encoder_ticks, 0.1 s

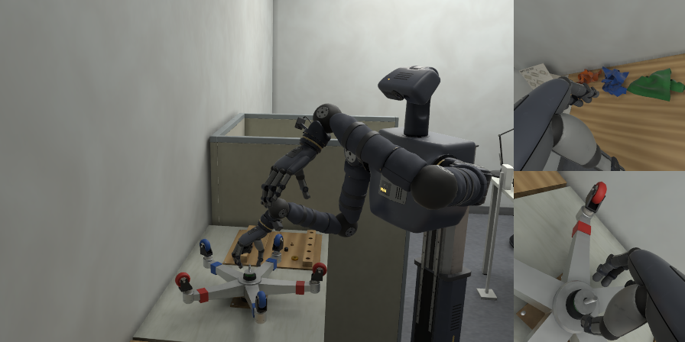R joints -7 18 8 121 8 -79 20, 446 -343 894, 0 0 -100, 95 -31 0, 48, tips 15 15 125, 24 78 125, 7 79 125, -10 40 66, -21 39 58. L joints 103 32 -73 103 71 -98 66, 546 95 1280, 0 0 -100, -100 0 0, 96, tips 15 12 123, 21 -106 124, 4 -106 125, -13 -107 122, -28 -104 102. Torso joints 790. Base. Camera 1134 1150 1672, -42 -87 -26, -90 43 0
1966,2256,2141,3420,2143,1148,2270,48,15,15,125,24,78,125,7,79,125,-10,40,66,-21,39,58,3219,2415,1219,3220,2856,934,2803,96,15,12,123,21,-106,124,4,-106,125,-13,-107,122,-28,-104,102,790,0,0,2048

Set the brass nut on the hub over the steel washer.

1981,2272,2153,3460,2170,1093,2263,39,15,23,124,24,74,125,7,76,125,-10,40,64,-21,40,57,3219,2415,1219,3220,2856,934,2803,96,15,12,123,21,-106,124,4,-106,125,-13,-107,122,-28,-104,102,790,0,0,2048
